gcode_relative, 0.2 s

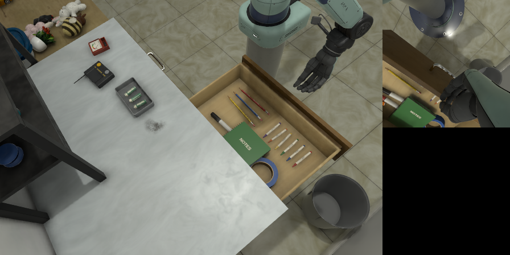R 156 293 150, 93 1 -38, -38 0 -93, 0, tips 15 41 123, 20 56 125, 4 56 125, -12 59 121, -28 61 109. Camera 697 554 940, -17 -42 -89, -80 59 -12

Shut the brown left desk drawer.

G91 G1 X-7.6 Y0.2 Z-28.2 A0.0 B0.0 C0.0 S8.0
